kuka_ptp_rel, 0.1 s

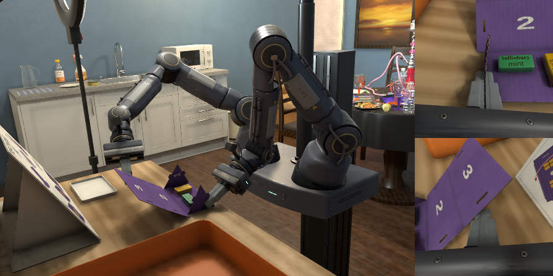R joints 24 48 34 84 13 40 93, 599 -71 89, 25 77 -58, 95 -31 0, 0. L joints -28 48 4 140 41 -70 161, 431 71 17, 86 1 -50, 0 -100 -1, 0. Torso joints 480. Base. Camera 917 841 473, -52 -81 -28, -83 55 -6

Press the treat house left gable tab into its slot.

R: PTP_REL {A1 -0.17, A2 -3.21, A3 0.19, A4 1.66, A5 -0.38, A6 3.00, A7 0.19}
R: GRIP(25.0)
L: GRIP(0.0)
